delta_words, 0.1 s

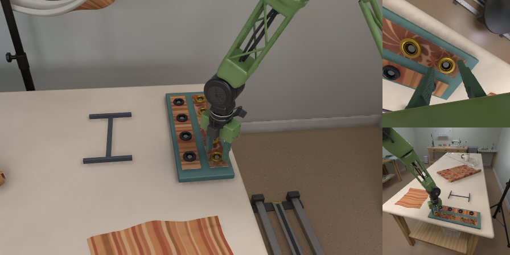R 109 741 802, 0 100 0, 77 0 -63, 51. Base. Camera 784, 2 62 78, 100 -4 0

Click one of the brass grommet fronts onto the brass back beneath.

R right 0 close 28 B500500500
